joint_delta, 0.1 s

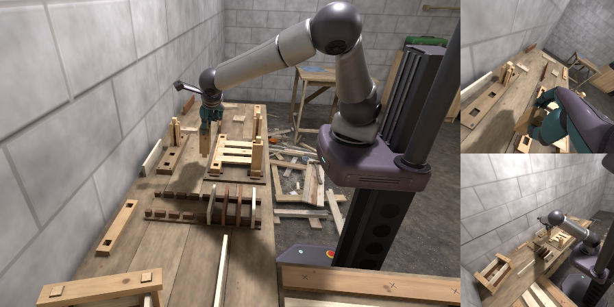R joints -50 48 -61 100 5 45 91, 548 -55 174, 13 0 -99, 0 -100 0, 31, tips 15 24 124, 24 70 125, 7 70 126, -10 41 57, -22 41 51. Torso joints 718. Base. Camera 393 834 606, 6 -86 -51, -100 -9 3

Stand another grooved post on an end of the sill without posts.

R438485481570494479525485t501518495i499492498m500490497r500501499l500501499 B500500500
